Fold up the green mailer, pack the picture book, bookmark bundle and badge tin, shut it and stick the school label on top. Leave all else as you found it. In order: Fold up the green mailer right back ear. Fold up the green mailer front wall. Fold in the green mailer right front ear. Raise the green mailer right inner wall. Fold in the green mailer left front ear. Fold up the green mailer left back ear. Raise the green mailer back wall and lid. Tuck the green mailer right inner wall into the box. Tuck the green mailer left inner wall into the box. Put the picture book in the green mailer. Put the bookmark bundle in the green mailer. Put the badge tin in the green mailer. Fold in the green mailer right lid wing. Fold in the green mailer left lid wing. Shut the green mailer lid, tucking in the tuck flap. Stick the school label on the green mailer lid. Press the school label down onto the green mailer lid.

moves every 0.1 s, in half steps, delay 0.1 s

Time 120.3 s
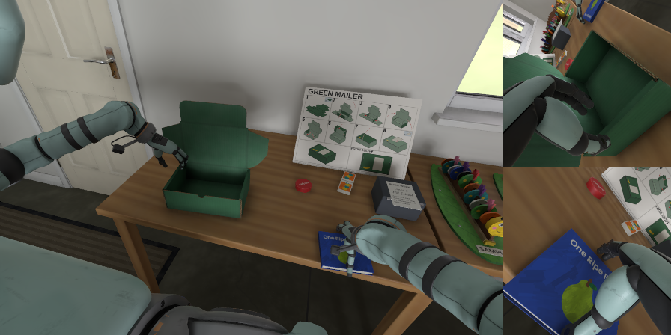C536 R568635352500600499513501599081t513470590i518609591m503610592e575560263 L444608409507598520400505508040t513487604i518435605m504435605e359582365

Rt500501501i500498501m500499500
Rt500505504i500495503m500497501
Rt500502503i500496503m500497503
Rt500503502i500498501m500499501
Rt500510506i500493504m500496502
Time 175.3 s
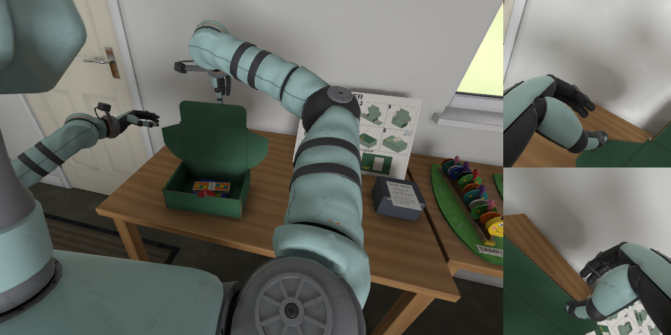C536 R483556423503598521514479597035t513516604i518564606m504563605e535535344 L428581430593526528529500404030t513482604i518439605m504439605e354595338

hold
Re492526509
Re488554516
R502498497e482566520
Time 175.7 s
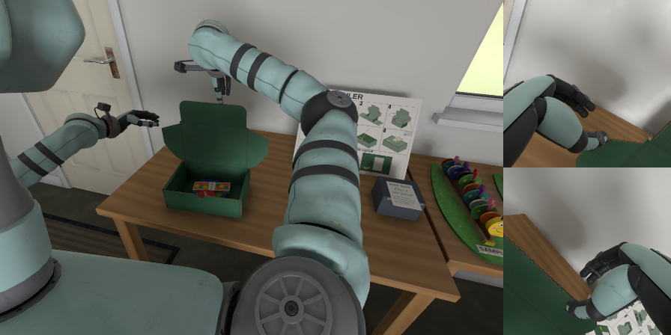C536 R483556423503598521514479597035t513516604i518564606m504563605e535537345 L428581430593526528529500404030t513482604i518439605m504439605e354594338

Re476568518
Re469568514
Re461564512
Re456560509
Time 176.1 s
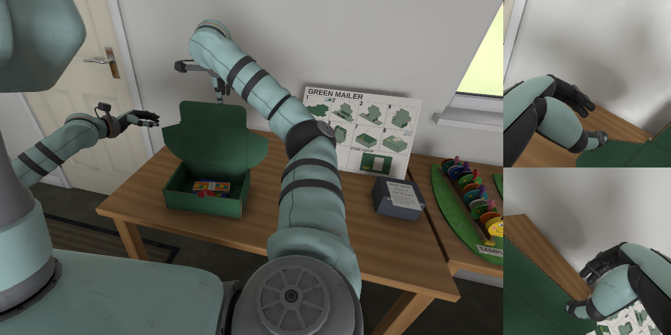C536 R483556423503598521514479597035t513516604i518564606m504563605e531551348 L428581430593526528529500404030t513482604i518439605m504439605e354594338

Re455552506
hold
hold
hold
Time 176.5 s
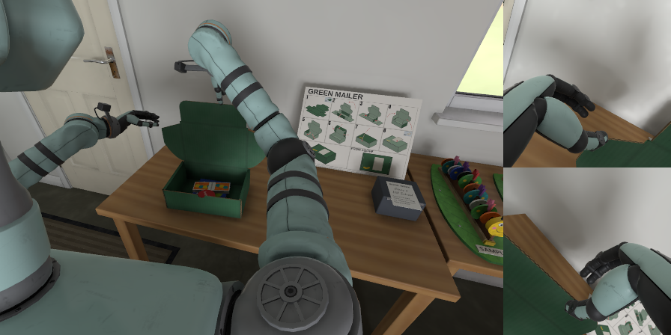C536 R483556423503598520514479597035t513516604i518564606m504563605e523561349 L428581430593526528529500404030t513482604i518439605m504439605e355594338

R503516495t500502500i500497499m500498500
R504534493t500503500m500499500
R506534494t501511499i500492499m500497500
R506526494t500503500i500497500m500496500
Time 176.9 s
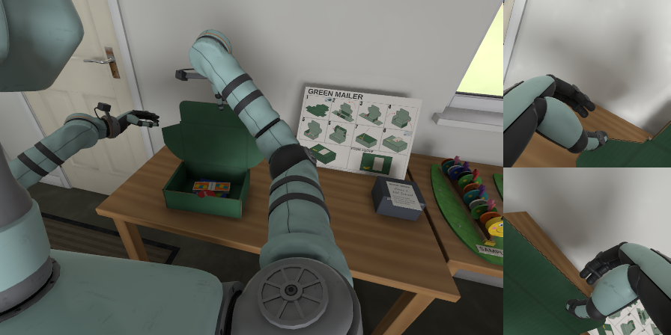C536 R483561422503598521514479597032t513517604i518561605m504562605e524564349 L428581430593526528529500404030t513482604i518439605m504439605e355594338

R501512494i500500501m500499500
Rt500510498i500494499m500496499
Rt499500500i500499500m500499500
Rt500504499i500497499m500498500 L502496497
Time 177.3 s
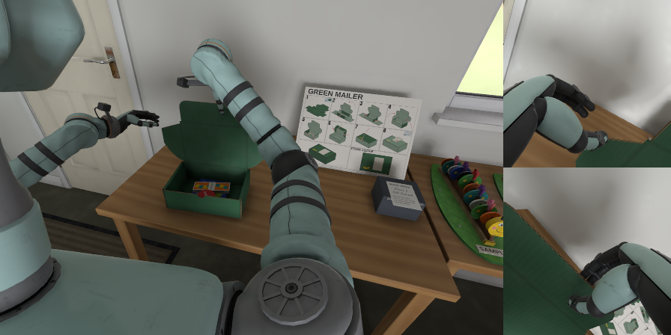C536 R483564422503598521514479597019t513525603i518556605m504558604e526567349 L428581430593526528529500404030t513482604i518439605m504439605e354594338

Rt501509497i500494498m500496499
Rt500499501i500500501m500497501
Rt500504500i500498500m500499500
Rt499494502i500503502m500500501
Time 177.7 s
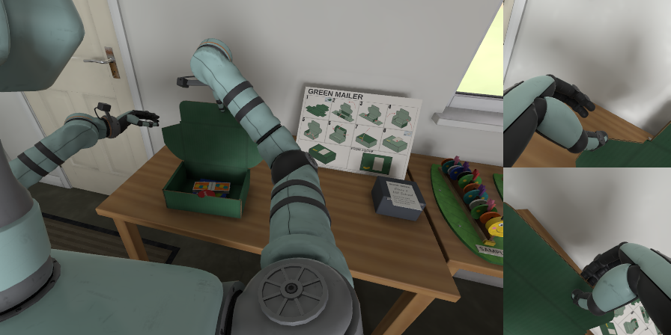C536 R483564422503598521514479597014t513528603i518553604m504555605e525567349 L428581430593526528529500404030t513482604i518439605m504439605e354594338

hold
Rt499498501i500500501m500498500
Rt500503500i500498500m500499500
Rt501511497i500493498m500497499
Rt500502500i500496499m500496500
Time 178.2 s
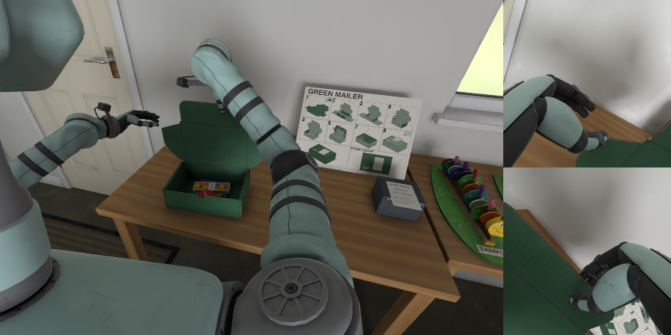C536 R483564422503598521514479597016t513526604i518554606m504554605e525567349 L428581430593526528529500404030t513482604i518439605m504439605e354594338

Rt500505499i500495499m500498500
Rt499496502i500501501
Rt500502500i500499500m500499500
Rt501512496i500492497m500495498
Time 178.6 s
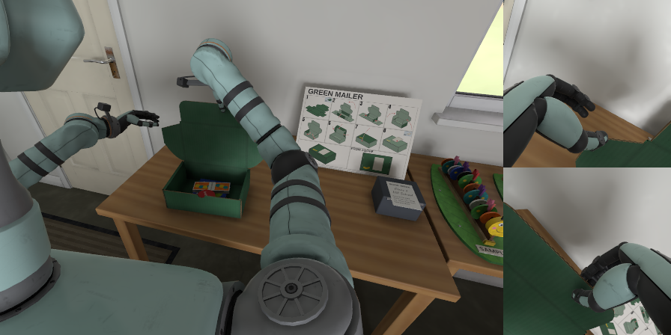C536 R483564422503598521514479597008t513530604i518550605m504552605e525567349 L428581430593526528529500404030t513482604i518439605m504439605e354594338

Rt500501500i500498500m500498500
Rt500499500i500501500m500501500
Rt501506498i499495499m500499500
Rt502518492i499488495m500495498
Rt503522490i499485494m500492497
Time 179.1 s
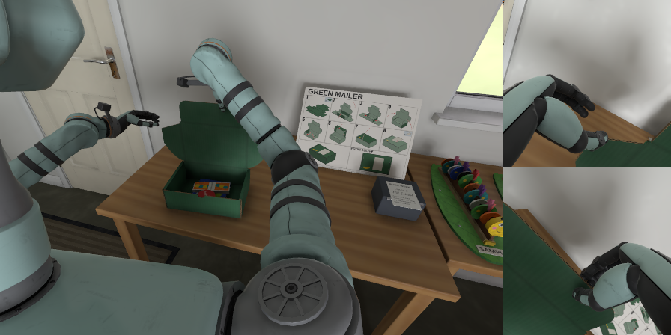C536 R483564422503598521514479597003t513533603i517547604m504550604e525567349 L428581430593526528529500404030t513482604i518439605m504439605e354594338

Ri499486493
Ri500485493
Ri501484492m501494497
hold
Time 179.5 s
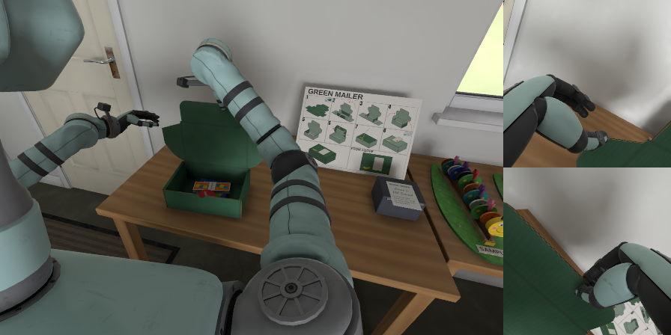C536 R483564422503598521514479597000t512537602i515546604m503547604e525567349 L428581430593526528529500404030t513482604i518439605m504439605e354594338

Rt502519490i498485493
hold
hold
R502498497
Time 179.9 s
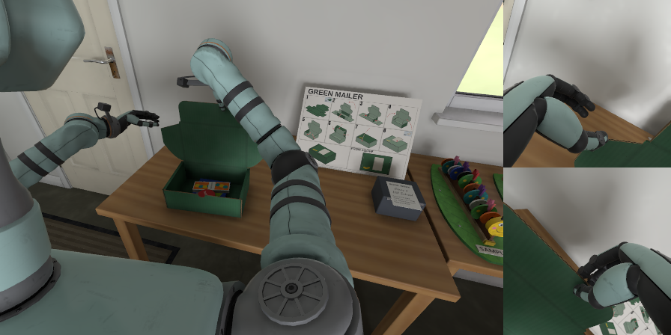C536 R484564422503598521514479597000t515536603i523545604m504547604e525567349 L428581430593526528529500404030t513482604i518439605m504439605e354594338

R500498491509500500500
R500500479523500497500
R500502472532500496500
R499504469535500495500
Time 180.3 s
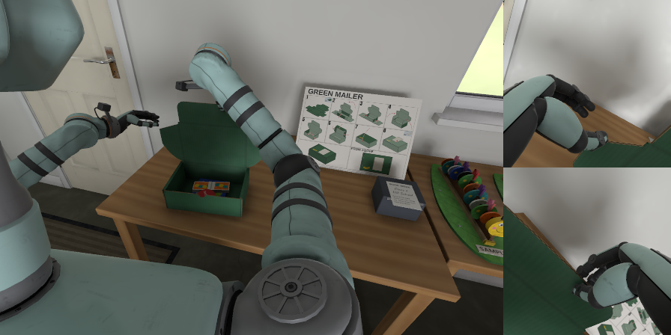C536 R483564420504596529514471595000t516536603i524545604m504547604e528570348 L428581430593526528529500404030t513482604i518439605m504439605e354594338

R499508469535498495500
R498512471533498494500t500520490i492485492
R499516474533500494500
R499520477535500495500i493483491
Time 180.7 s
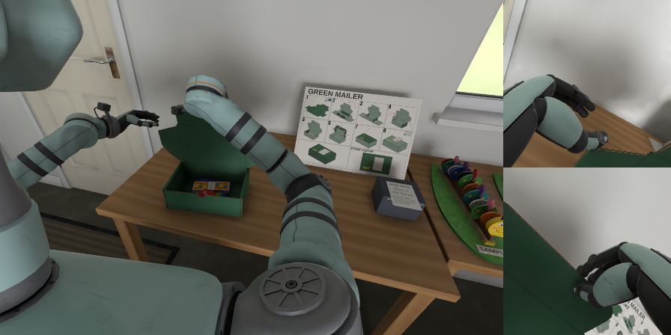C536 R483565415508584553512446583000t516537602i524546605m504547604e534579344 L428581430593526528529500404030t513482604i518439605m504439605e355594338

R500524479535500495500
R501528482533500494500t500516492m500492497
R502530485533500494500t501514493m500490495
R504534489533500494500t502515492i500482492m499491496e526520483
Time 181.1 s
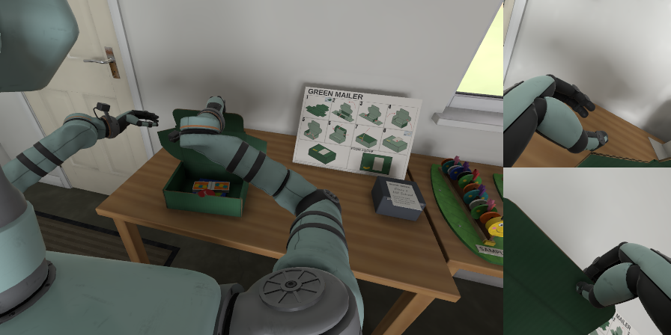C536 R481568410511566574510425566000t514541601i516549605m504550605e540586340 L428581430593526528529500404030t513482604i518439605m504439605e355594338

R505538491532500496500e523518483
R505540496532500496500e516520484
R502538497533500494500e511520485
R502536497533502494500e505520487
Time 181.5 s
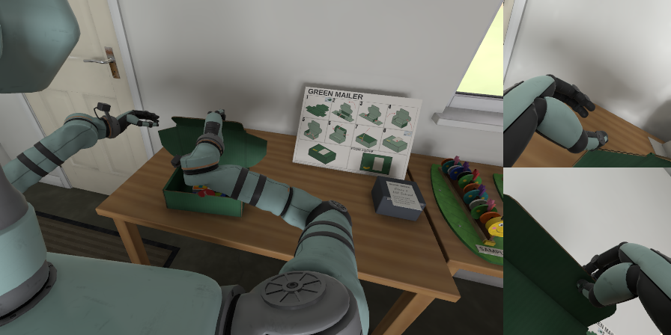C536 R481572407513544589507410543000t515543600i521551606m503552606e545590336 L428581430593526528529500404030t513482604i518439605m504439605e355594338

R502534497533502494500e501518489
R502532497533500494500
R503530499533500494500
R503532502533500494500
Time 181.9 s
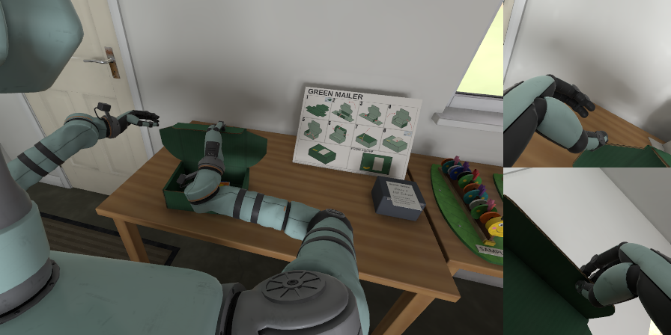C536 R481578407514518597503402518000t515541601i521550606m503551606e545595334 L428581430593526528529500404030t513482604i518439605m504439605e355594338

R502532504535500495500
R503530506535500495500t500516491i495481492m501491496
R503524506525500496500
R502512504511500497500
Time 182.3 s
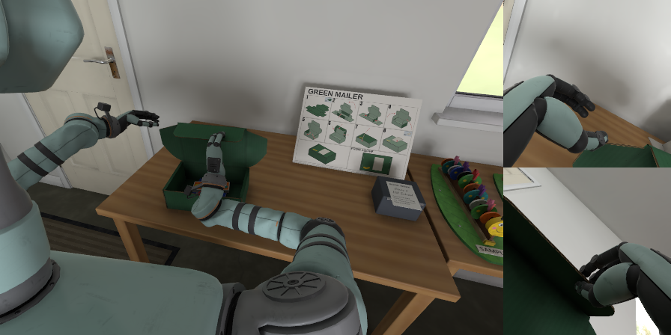C536 R481584407514488598499401488000t515540601i521550606m503551605e541600332 L428581430592526528529500404030t513482604i518439605m504439605e355594338

R503496499493500500500t500514493i496484493m501492497e502492504
R502482497477500503500t500511494i497486494m501493497e516484504
R501474494468502504500t500506498i499493498m500497499e519482504
R502472492464502507500t501500500i502500500m499500500
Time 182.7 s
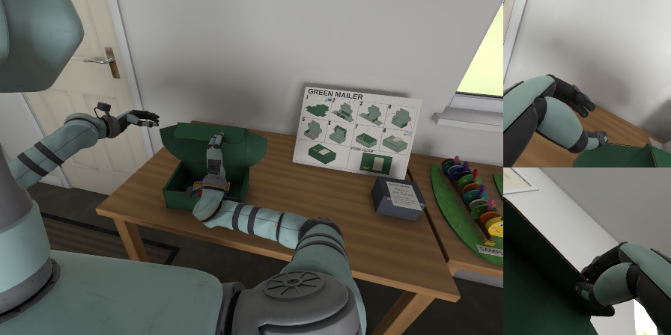C536 R481583407514493599499400493000t515540601i518550606m504551606e542598333 L428581430593526528529500404030t513482604i518439605m504439605e355594338

R502470492462500506500t501500500i501501500m499501500
R501468494463500504500t500499500i501502500m500502500
R502466497465500505500t500500499i501499500m500500499
R503466499467500506500t500499500i501500500m500500499e498482512
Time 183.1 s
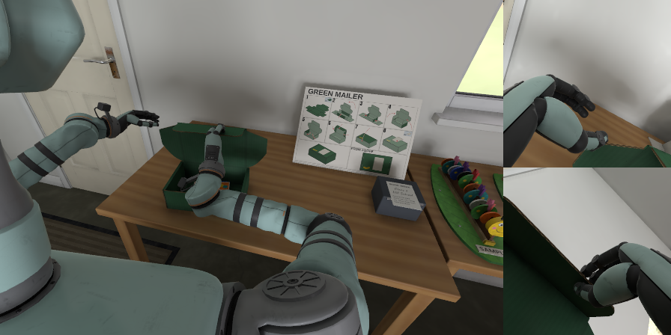C536 R481578406514521597503402521002t515538602i520553606m503553606e545596333 L428581430593526528529500404030t513482604i518439605m504439605e354594338

R500466496467500506500t499493500i500504499m500504499e494482515
R499464490469500505500t498486502i499508499m500508500e489488512
R497462477477500503500t498490502i498504499m500504500e483494509
R495462460485500503500t499488502i498504500m500504500e483502506
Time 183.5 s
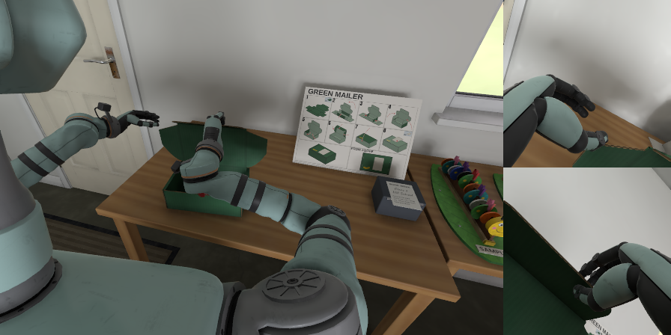C536 R481572405513546588507411545011t514533602i520556605m503557605e544593336 L428581430593526528529500404030t513482604i518439605m504439605e354594338

R497470461t499492501m500501500
R499484481497500501500t499493501
hold
hold
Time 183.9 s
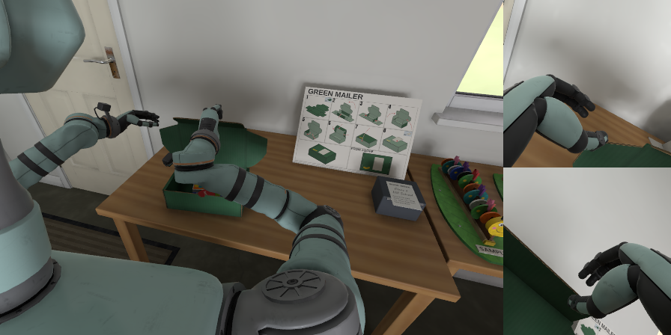C536 R480567399512552584507415552026t513521604i518560605m503560605e541593337 L428581430593526528529500404030t513482604i518439605m504439605e354594338

hold
R517488503497498514500
R533480507493494528500i499500500
R541478509493494533500
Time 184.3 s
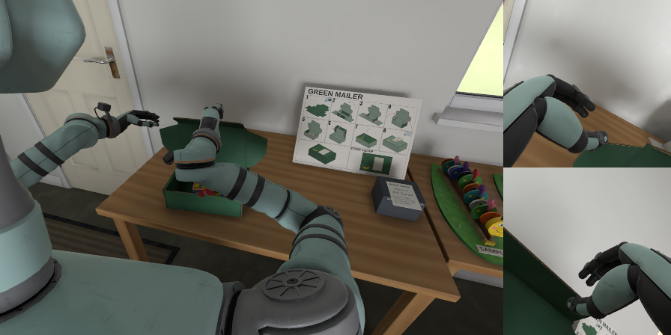C536 R481566400509554584511416553028t513519605i518560605m503560605e541594336 L428581430593526528529500404030t513482604i518439605m504439605e354594338

R540478511493494533500
R539478513493494533500e528494488
R538480510493494533500t500499500e528494488
R538480510493494533500
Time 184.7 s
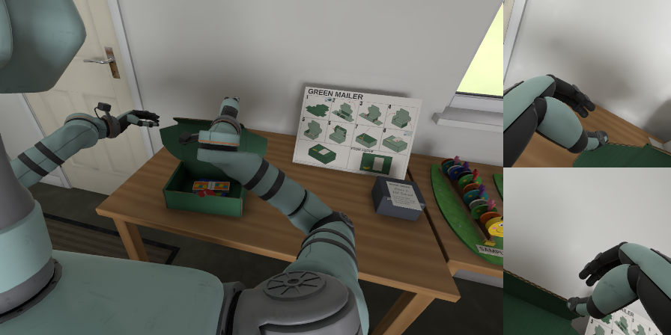C536 R489562403491559580528424559028t513519605i517560605m503560605e547594333 L428581430593526528529500404030t513482604i518439605m504439605e354594338

R538480510493492533500
R540486511493492533500
R538492510491494532500
R537500512491494532500
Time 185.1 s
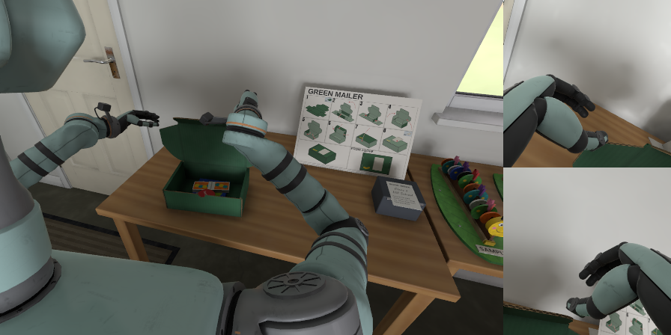C536 R497559405471559575542437566029t512518605i517560605m503560605e552594330 L428581430593526528529500404030t513482604i518439605m504439605e354594338

R537508512492494534500e525510477
R537516512492494534500
R539524513491494532500
R538532510493494533500
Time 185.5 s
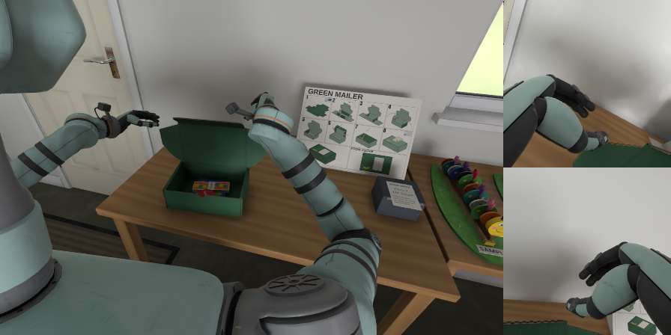C536 R504561408452555569553455572029t512518605i517560605m503560605e557596326 L428581430592526528529500404030t513482604i518439605m504439605e354594338

R538536510493494533500
R537538512491492532500
R535540511491492532500i500501500m500501500
R535542511493494533500
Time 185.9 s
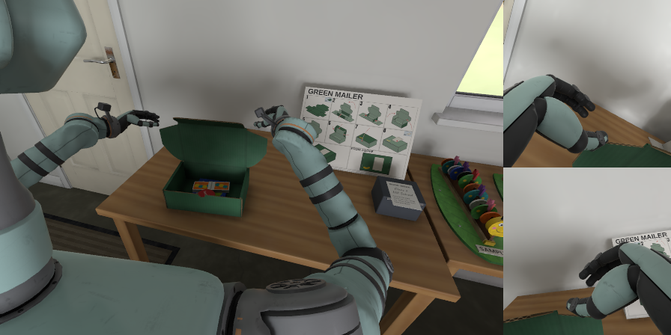C536 R512569411436545562557474578029t512518605i517560605m503560605e561602318 L428581430592526528529500404030t513482604i518439605m504439605e354594338

R537542512493494533500
R537540512491494532500
R533538510492494530500
R520522505496498519500
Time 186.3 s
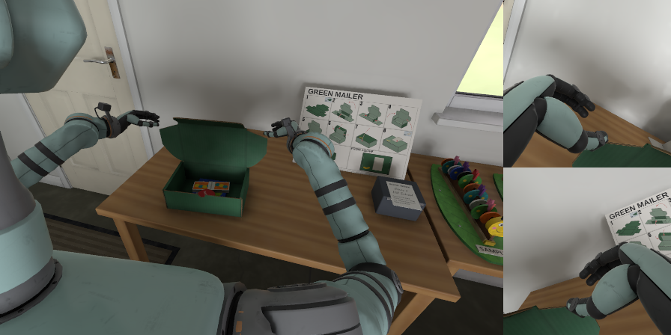C536 R519578414423531556557494582030t512518605i517561605m503561605e563606312 L428581430592526528529500404030t513482604i518439605m504439605e354594338

R507504500499500506500
hold
hold
hold
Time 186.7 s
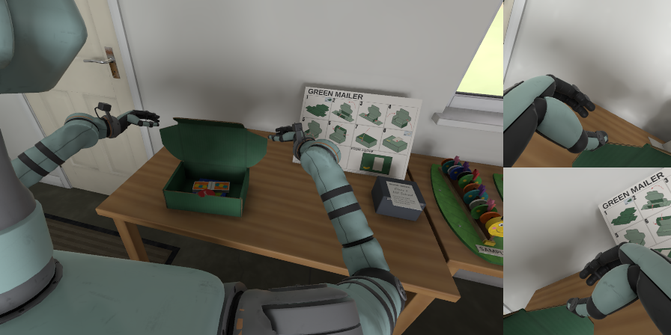C536 R522581415420526554556500583030t512518605i517561605m503561605e564607310 L428581430592526528529500404030t513482604i518439605m504439605e354594338

hold
R498496499
hold
R498496499
hold
R499496497
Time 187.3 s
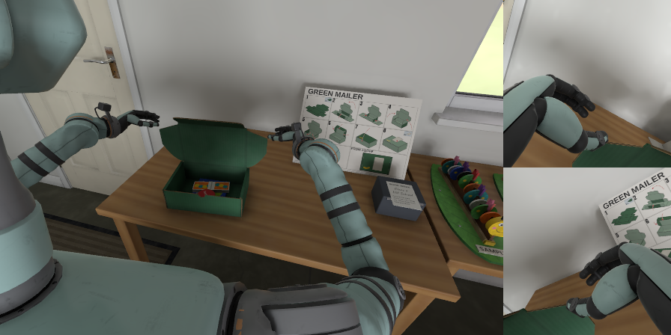C536 R522581415420526554556500583030t512518605i517561605m503561605e563607310 L428581430592526528529500404030t513482604i518439605m504439605e354594338

hold
R491504500t500501500i500498500m500498500 L506504494t500498500i500502500m500501500
R477516503500498500500 L513518489501498498500t501487498i500508498m500504499
R469526505500496500500t500503500m500499500 L521528487t500499500i500501500m500501500
R466528508500496500500t501514497i500492498m501496499 L527530485500498500500t501491498i500506499m500504499
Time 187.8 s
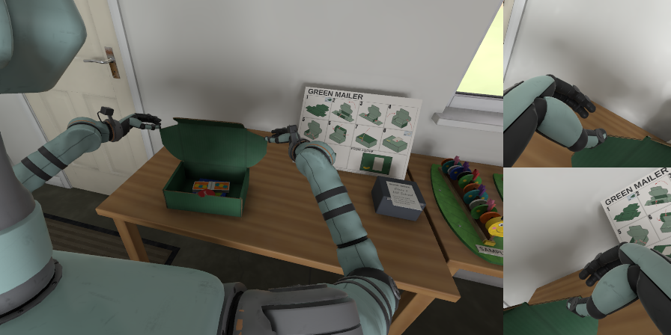C536 R518584416420526554556500583028t513519605i517559605m503559605e562608311 L430584429592525528529500404021t513476604i518444604m504441605e356597337

R468526507500496500500t500502500i500499500m500499500 L526526487500496500500t499502501i500499501m500501501
R472522505500496500500t501510498i500493499m500496499 L522522490t500498500i500501500m500501500
R480514502t500496501i500501501m500499500 L517512491t501487497i499508498m500505499
R491504500t500506498i500496499m500497499 Lt500499500i500501500m500501500
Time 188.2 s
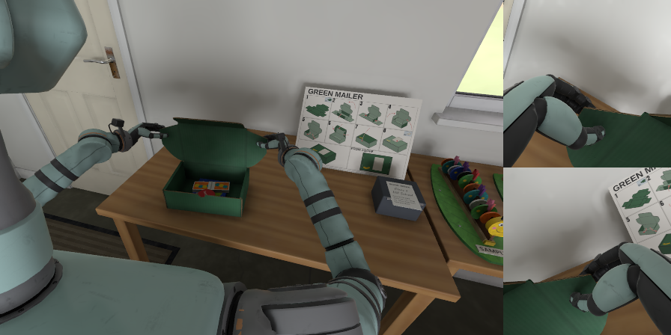C536 R512590418418526551553500585015t513528603i517554605m503556605e557611312 L435590427592525530531500405019t513475604i518445605m504443605e360604335

Rt499495501i500502501m500500501 Lt501490497i500507498m500505499
L499498497t499508502i500495501m500499501
Rt500496501 Lt499506502i500497501
Rt501507498i500495498m500497499 Lt500499500i500501500m500501500
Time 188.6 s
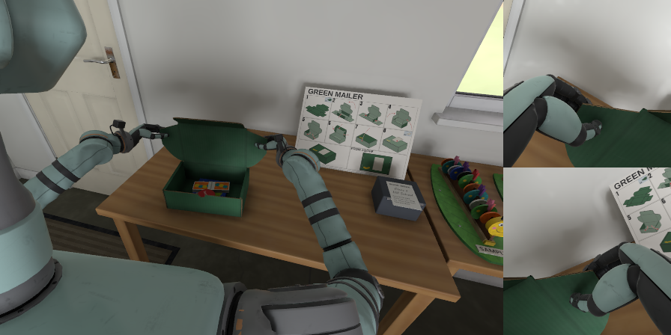C536 R511590418418526551553500585019t512524604i517555606m503556605e556612312 L436591427592525530531500405011t513470603i518448604m504446605e361605335

Rt500501501i500497500m500497500 Lt500501501i500500501m500502500
Rt500502499i500497499m500498499 Li500499500m500501500
Rt501511496i500491497m500496498 Lt501491498i500505499m500503499
Rt500501500i500499500m500499500 Lt500500501i500501500m500502500
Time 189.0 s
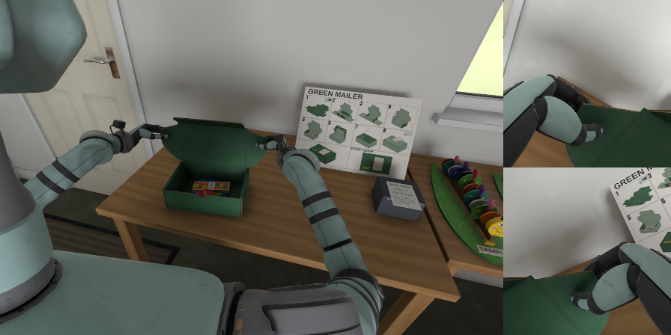C536 R511590418418526551553500585012t513527604i517551605m503553605e556611312 L436591427592525530531500405013t513473604i518447605m504447605e361605335

Rt501510497i500494498m500496499 Lt500494498i500504499m500502499
Rt502518493i499489496m500493498 Lt501485493i499510496m500506498
Rt503525487i499483492m501491496 Lt499501501i500502501m500503501
Lt500499500i500500501m500501500
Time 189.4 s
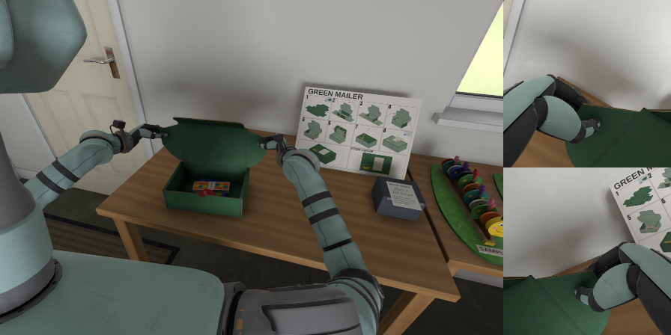C536 R511590418418526551553500585000t513536602i517546603m503549604e556611312 L436591427592525530531500405000t513464602i517453603m504450604e361605335

Ri499483492m501492497 Lt502488495i500508497m500503498
Rm500491496 Lt504475486i499515491m500507495
Rt503521489m500490496 Lt503477487i499514492
Ri498482491 Li501514493m500507497
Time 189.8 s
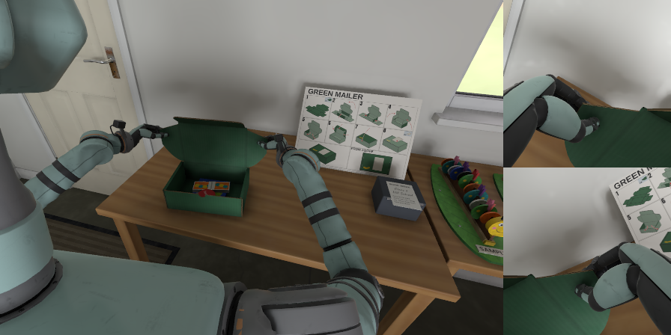C536 R511590418418526551553500585000t513537601i518546604m504548604e556611312 L436590427592525530531500405000t513463602i514453603m504451603e361605335

R498498496500502500500 L499498497500496500500t504478488i503516493m500508497
R494498487500514500500 L502498485500484500500
R490498473500530500500 L504498472500470500500m501510496
R484498468500538500500 L506498469500464500500i500517492
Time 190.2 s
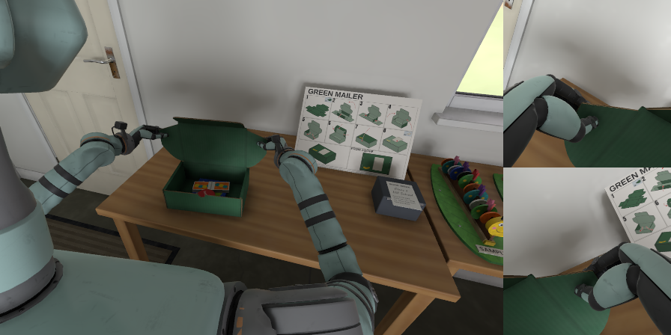C536 R511591416422526557559500581000t513537602i518546604m504548604e554614311 L436591425589526538539500408000t512461601i516453604m503450604e364608334

R480498470500538500500 L511500469500462500500
R474498473500538500500 L518500469500462500500
R467498474500538500500e418528495 L526498467500462500500t505480489i500518491m500512494
R457498478502538501500e436512503 L534498469500462500500
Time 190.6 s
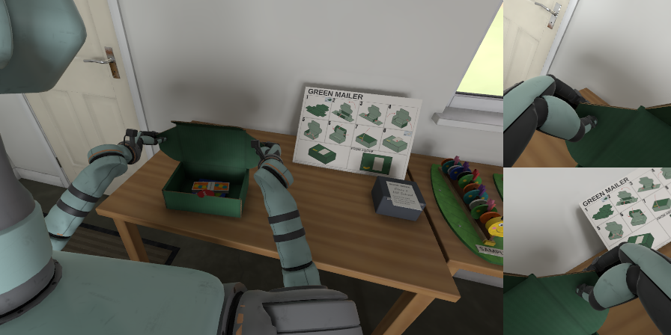C536 R508591411442527577580500560000t512538601i518546604m504549605e536625308 L437591419575526561563500423000t512460601i517452604m505450605e379622327

R453498485502536501500t505520489i499480489m500489494e445502512 L541498473501464498500e590518487
R453500489500534500500e446498518 L543500476501466498500e574506496
R458502490500530500500m499492497e449496517 L538502478500468500500m499509496e567502495
R469512478500520500500t503524486i499481490m499493497e465506496 L524510470500480500500e545508482
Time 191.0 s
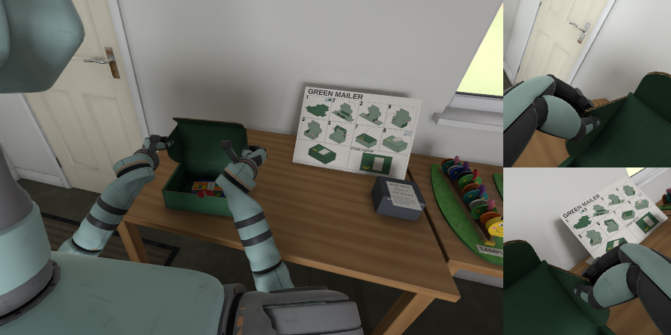C536 R501591408466526590593500536000t515536603i517546604m505547603e523626309 L444591414555525580582500443000t515463602i519453604m505452604e398626323

R477522464500508500500e484516475 L513520461500492500500t502477487i498517492e513516468
R483532458e499520461 L504530456501500498500e490520462
R488540461502496501500i498482491e511522453 L500538459e476520457
R490546465505494503500e522520450 L499546462504506498500e466520458
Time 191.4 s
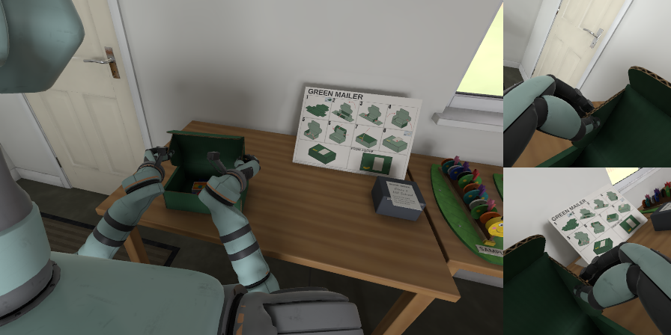C536 R498596400473525593596499528000t515536603i519547604m503547604e519629304 L445596406549524584586501449000t514463603i518452604m503452604e402630317

R493550468505492503500e530516451 L497550468505506496500e458516457
R494554474507492504500e537512452 L496554475506508494500
R499552478509492505500 L496552479508510493500
R501536487505492503500 L496534486t502475486
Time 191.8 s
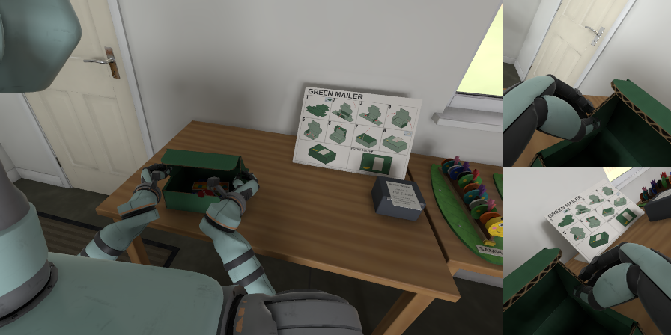C536 R497606393469517594595500531000t515535603i519546604m503547604e525633293 L443606399553518583585501447000t514464603i518453604m503452604e394633307

hold
hold
hold
L500498500500500500500
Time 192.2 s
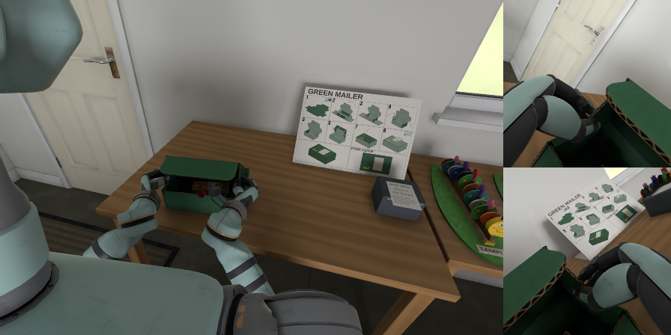C536 R497609392468515593594499533000t515534603i519546604m503547604e528634289 L443609399553515583584501446000t514465603i518453604m503452604e391634304

hold
hold
hold
L500498500500500500500
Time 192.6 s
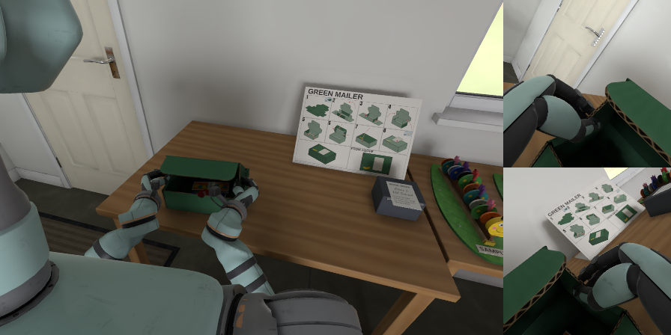C536 R497609392468515593594499533000t515534603i519546604m503547604e528634289 L443609399552515584585501447000t514465603i517454604m503453604e392634304

hold
Rt501526486i497482490m500494497
hold
Lt500481491i499511496m501505498
Lt500494498i500503499m500501499
Lt500501500i500499500m500499500
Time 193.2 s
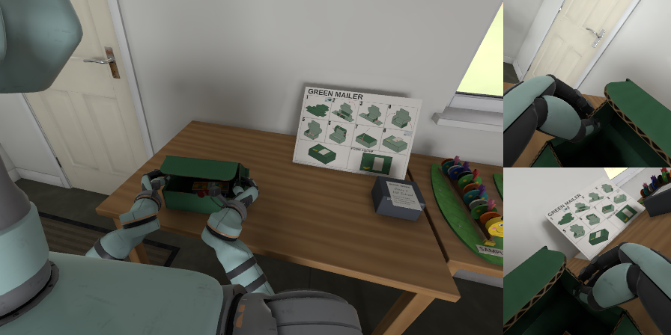C536 R497609392468515593595499533000t515534603i519546604m503547604e528634289 L443609399552514584585501448000t514465603i517453604m504453604e392634304

Lt500501500i501499500m500498500
Lt500501499i500498500m500498500
L501498498
Lt500502500i500497500m500498500
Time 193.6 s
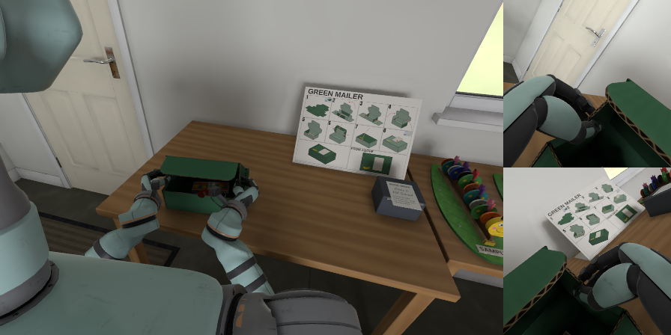C536 R497609392468515593595499533000t515534603i519546604m503547604e528634289 L443609399552515584585501447004t514468603i517452604m503451604e392634304

L499500497498504499500t500503500i500497500m500497500
L497502489498506499500t500504500m500497500
Rt500526486 L492496466t500508501i500496501m500495501
L485490450500504500500i500496501
